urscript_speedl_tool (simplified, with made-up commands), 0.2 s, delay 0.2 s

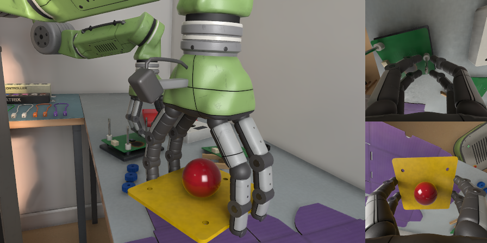R 27 156 292, 0 100 0, -70 0 71, 110, tips 19 -64 148, 18 62 147, -18 62 147, -18 -64 147. L -78 223 714, 5 99 -9, 86 0 50, 15, tips 18 15 147, 18 -16 146, -18 -16 146, -18 15 147. Base. Camera 270, 1 26 97, 100 -4 0

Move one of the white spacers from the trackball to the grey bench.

right: speedl(in_tool([0.000, 0.000, 0.000, 0.00, 0.00, 0.00]), a=5)
right: rq_move(61)
right: set_thumb([0.000, 0.000, 0.000])
right: set_index([0.000, 0.000, 0.000])
right: set_middle([0.000, 0.000, 0.000])
right: set_ring([0.000, 0.000, 0.000])
left: speedl(in_tool([-0.002, -0.002, 0.004, 0.00, 0.00, 0.00]), a=5)
left: rq_move(234)
left: set_thumb([0.000, 0.018, 0.001])
left: set_index([0.000, -0.020, 0.002])
left: set_middle([0.000, 0.013, 0.000])
left: set_ring([0.000, -0.010, 0.005])
set_base([0.000, 0.000, 0.00])
